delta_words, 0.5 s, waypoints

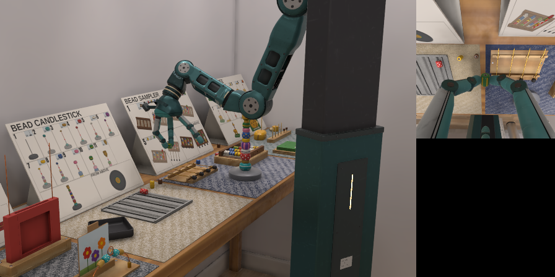R -121 424 1755, 5 100 -4, 85 -3 52, 83, tips 0 -18 153, 15 8 153, -100 58 134. Base. Camera 560, 0 23 97, 100 -1 0

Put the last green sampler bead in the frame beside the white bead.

R right 19 up 17 away 167 tipaway 0 close 15t500504499i495496497m500500500 B500500500
